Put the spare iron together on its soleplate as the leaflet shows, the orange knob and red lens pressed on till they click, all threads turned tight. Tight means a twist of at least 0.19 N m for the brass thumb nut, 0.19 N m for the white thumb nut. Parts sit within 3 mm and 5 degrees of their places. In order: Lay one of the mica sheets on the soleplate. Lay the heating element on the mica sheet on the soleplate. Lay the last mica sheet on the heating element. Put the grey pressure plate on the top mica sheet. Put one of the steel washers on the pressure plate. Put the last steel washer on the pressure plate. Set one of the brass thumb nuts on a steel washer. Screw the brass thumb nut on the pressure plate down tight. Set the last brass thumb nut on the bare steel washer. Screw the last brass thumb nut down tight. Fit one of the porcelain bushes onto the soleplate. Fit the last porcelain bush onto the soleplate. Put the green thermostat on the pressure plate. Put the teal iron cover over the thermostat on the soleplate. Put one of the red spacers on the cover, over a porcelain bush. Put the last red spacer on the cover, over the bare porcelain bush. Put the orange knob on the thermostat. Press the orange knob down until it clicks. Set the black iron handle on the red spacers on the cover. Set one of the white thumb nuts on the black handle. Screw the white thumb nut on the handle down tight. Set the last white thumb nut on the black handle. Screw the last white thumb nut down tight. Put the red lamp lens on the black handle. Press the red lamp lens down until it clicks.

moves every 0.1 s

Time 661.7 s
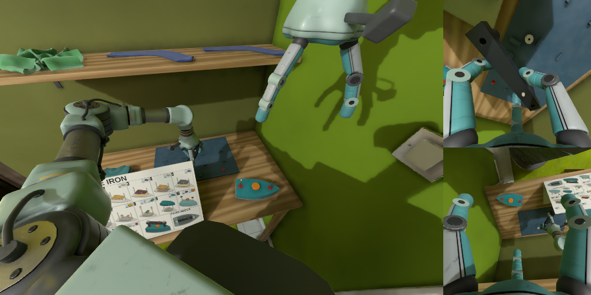C544 R533532312500600500409500542142t500418647i571541647m429541647e558471245 L465638375500600500405500532055t500512648i540475647m459475647e409559335

L569483474501534499500
L569482474501534499500
L570483474500534500500
L570483475500533500500e553491517
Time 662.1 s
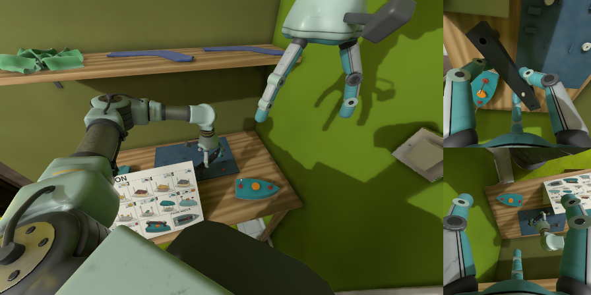C544 R533532312500600500409500542142t500418647i571541647m429541647e558471245 L489632367500600501426500568055t500512648i540475647m459475647e423558341

L570483474500533500500e556490515
L570482475501533499500
L570483474501534500500
L569483474500534500500
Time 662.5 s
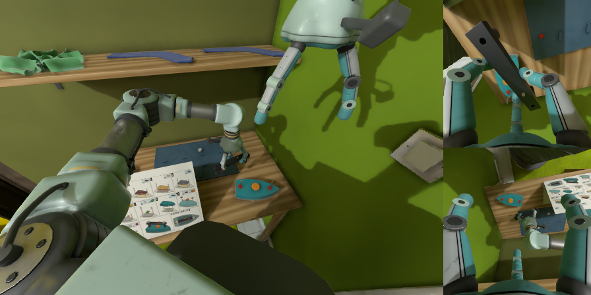C544 R532533312500600500409500542142t500418647i571541647m429541647e558471245 L513627359501600501459499591055t500512648i540475647m459475647e442556345

L569483475500533500500
L568487475500533500500
L565493476501531499500
L548513481501523499500
